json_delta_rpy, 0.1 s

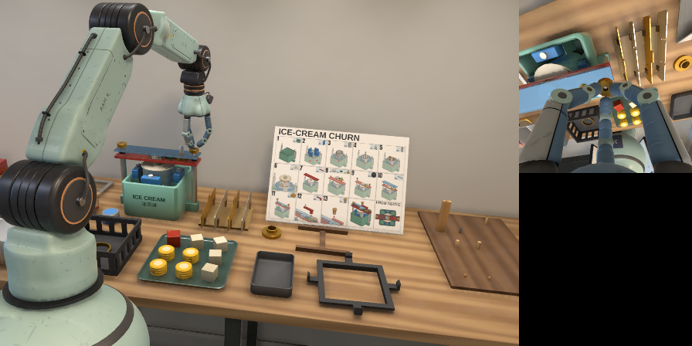R 545 -198 230, 0 0 -100, -83 -56 0, 14, tips 0 -15 147, 13 7 147, -13 8 147. Base. Camera -735 -312 679, 92 -6 -39, -5 -100 5

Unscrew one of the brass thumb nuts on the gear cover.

{"arm": {"rotation": {"roll": 0.0, "pitch": 0.0, "yaw": -12.6}, "grip": 0.09}}
